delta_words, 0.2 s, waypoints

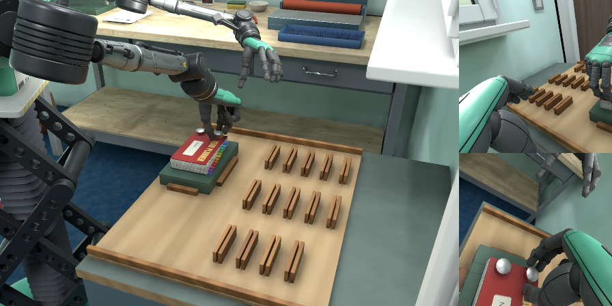R -32 495 921, 1 100 2, 58 -2 81, 24, tips 15 27 124, 24 66 125, 6 67 126, -10 41 65, -21 39 59. L 64 443 1107, -11 78 -62, -59 45 67, 96, tips 15 12 123, 21 -106 124, 4 -106 125, -13 -107 122, -28 -104 102. Base. Camera 580, 0 52 86, 100 0 0

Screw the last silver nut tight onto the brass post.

R right 2 up 1 near 1 ccw 13 close 1t500500500i500500500m501500500r500499501l500500500 L right 0
